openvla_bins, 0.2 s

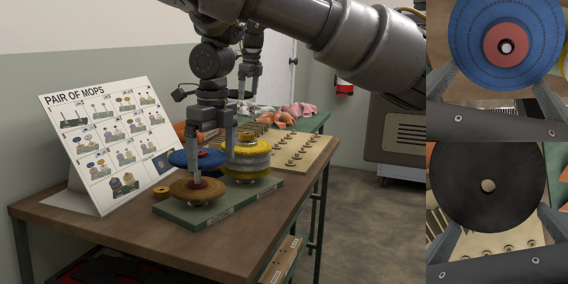R 135 -186 1488, -6 94 34, 51 -27 82, 107. L -2 37 826, 0 96 28, 67 -21 71, 107. Camera 405, 0 -96 -28

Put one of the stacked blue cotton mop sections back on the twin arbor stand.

128 128 128 128 128 128 225 129 145 133 128 128 128 225
